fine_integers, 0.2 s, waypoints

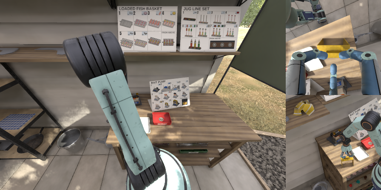R 149 -314 136, 0 0 -100, 65 -76 0, 32, tips 0 -24 132, 22 11 132, -21 12 132. Base. Head -90 38. Camera -26 124 718, 0 -79 -61, -100 0 0
14873,-31354,13621,29453,10881,15,3238,0,-2421,13222,2156,1137,13201,-2054,1240,13219,0,0,0,-15666,6552

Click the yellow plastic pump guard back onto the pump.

14869,-31326,13611,29466,10871,21,3233,0,-2351,13226,2163,1146,13194,-2066,1241,13214,10,2,4,-15661,6552
